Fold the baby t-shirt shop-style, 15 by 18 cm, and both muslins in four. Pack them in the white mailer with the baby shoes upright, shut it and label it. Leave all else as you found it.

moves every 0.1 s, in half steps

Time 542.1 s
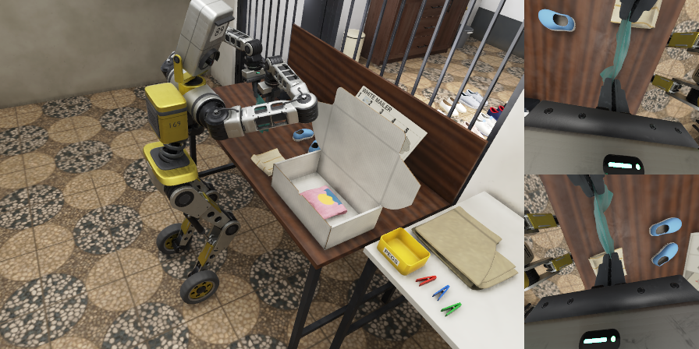C540 R522705608499598518585491551002e549659531 L509705630515598491414508449003e450654685

R518444449500500497500 L515446449501500498500
R516444448e491476447 L516444451503500497500
R515450452500500497500 L515448455
R509470471 L508470472
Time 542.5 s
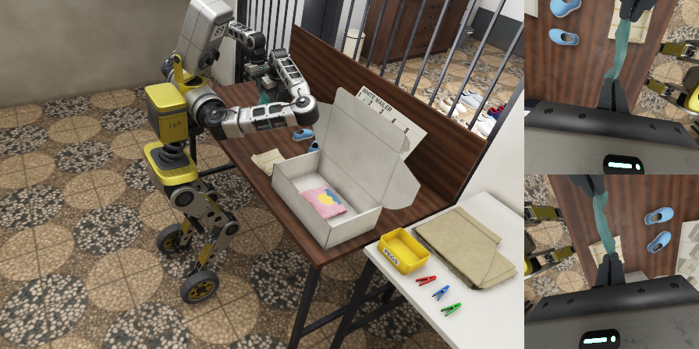C540 R526693596501598520585489551002e547655519 L513693618517598492415510449003e456646678

L502490491
hold
hold
R501502498 L500502500
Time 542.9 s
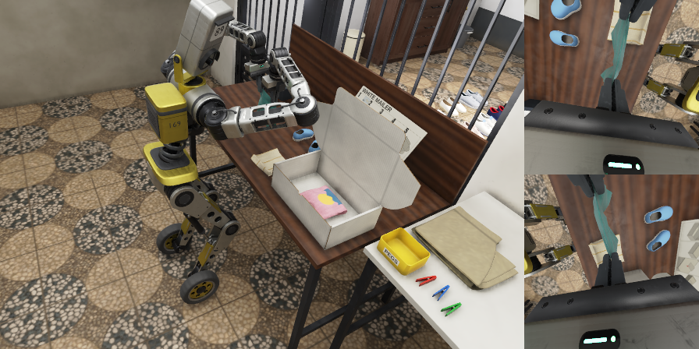C540 R526692596501598519585489551002e547654518 L513692618517598492415510449003e457645677

B500500498
B499500494
B497500488
B496500481
